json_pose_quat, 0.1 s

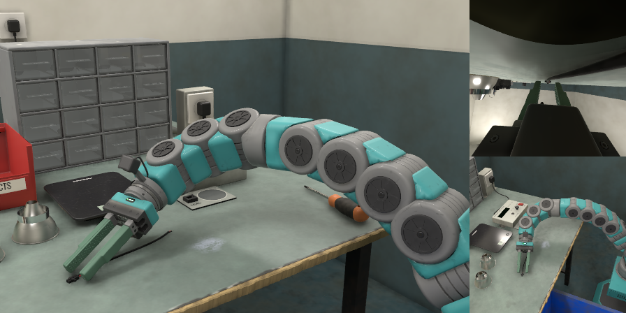R 556 462 776, -30 85 -43, -94 -33 0, 28. Camera -106 657 1154, 77 -56 -30, -59 -81 0
{"arm": {"position": [0.556, 0.462, 0.776], "rotation": [0.311, -0.688, 0.489, 0.436], "gripper": 0.028}}

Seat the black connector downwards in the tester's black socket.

{"arm": {"position": [0.555, 0.464, 0.773]}}
